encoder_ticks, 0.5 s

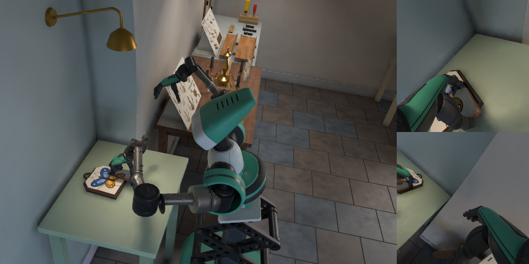R joints 37 84 33 121 93 -106 29, 401 -370 270, -1 0 -100, 100 0 -1, 96, tips 15 -12 123, 21 106 124, 4 106 125, -13 107 122, -28 104 102. L joints 114 26 -94 104 68 -72 65, 543 -33 37, -10 1 -99, -95 30 10, 72, tips 15 -2 125, 23 -87 125, 6 -92 125, -10 -43 56, -22 -42 51. Torso joints 123. Base. Camera 186 1294 1294, 2 -81 -59, -99 -9 10
2467,3004,2418,3428,3110,837,2382,96,15,-12,123,21,106,124,4,106,125,-13,107,122,-28,104,102,3340,2344,979,3227,2818,1229,2790,72,15,-2,125,23,-87,125,6,-92,125,-10,-43,56,-22,-42,51,123,0,0,2048

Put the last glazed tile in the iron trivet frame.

2467,3004,2418,3428,3110,837,2381,96,15,-12,123,21,106,124,4,106,125,-13,107,122,-28,104,102,3331,2341,974,3225,2807,1235,2794,59,15,-2,125,23,-87,126,6,-91,125,-10,-43,56,-21,-41,51,123,0,0,2048
